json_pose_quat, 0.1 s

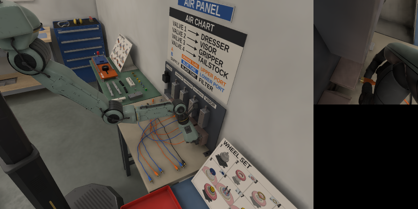R 627 -437 37, 46 17 -87, -42 -82 -39, 0, tips 20 45 127, 26 69 130, 8 54 76, -13 52 68. Base. Camera -122 -789 889, 61 52 -60, 65 -76 1
{"arm": {"position": [0.627, -0.437, 0.037], "rotation": [0.151, -0.932, 0.256, -0.207], "gripper": 0.000, "thumb": [0.020, 0.045, 0.127], "index": [0.026, 0.069, 0.130], "middle": [0.008, 0.054, 0.076], "ring": [-0.013, 0.052, 0.068]}, "base": [0.000, 0.000, 0.000]}

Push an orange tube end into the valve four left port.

{"arm": {"position": [0.637, -0.440, 0.039], "rotation": [0.149, -0.933, 0.252, -0.211], "thumb": [0.025, 0.059, 0.120], "index": [0.028, 0.053, 0.121], "ring": [-0.013, 0.051, 0.068]}, "base": [0.000, 0.000, 0.001]}
